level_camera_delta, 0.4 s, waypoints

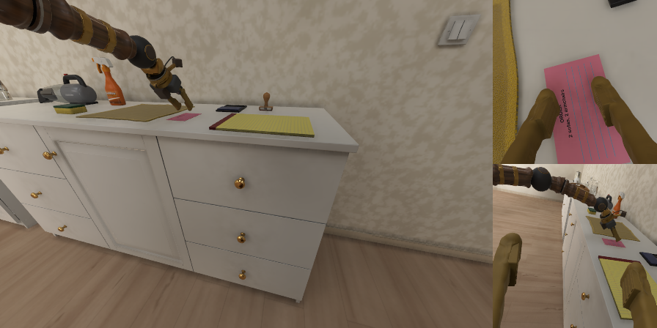R 238 -114 190, -94 7 33, 34 5 94, 100. L -239 99 654, 18 73 66, 97 0 -26, 35. Camera 143, 0 48 88, 100 0 0

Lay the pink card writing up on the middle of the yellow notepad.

R500500500500500500500 L501528501502500499500
